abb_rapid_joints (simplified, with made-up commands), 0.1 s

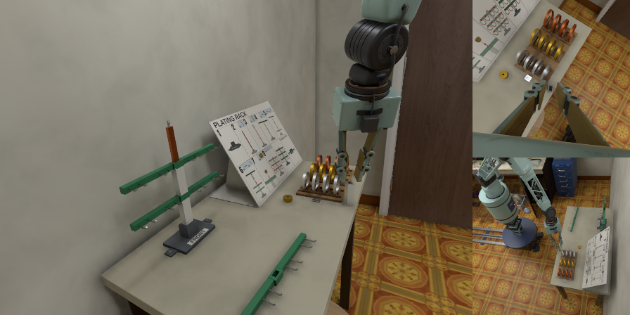R joints 25 49 113 110 -12 -72, 715 -398 103, 13 -28 -95, -91 -42 0, 30. Torso joints 157. Camera 622 303 404, 53 -78 -33, -84 -53 -10
MoveAbsJ [25.2,48.9,112.8,110.3,-12.4,-72.1], v10, fine, tool0;
g_MoveTo 30.0;
Set_torso [156.9];

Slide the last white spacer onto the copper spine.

MoveAbsJ [25.4,50.4,113.1,101.7,-11.3,-65.5], v400, fine, tool0;
g_MoveTo 37.8;
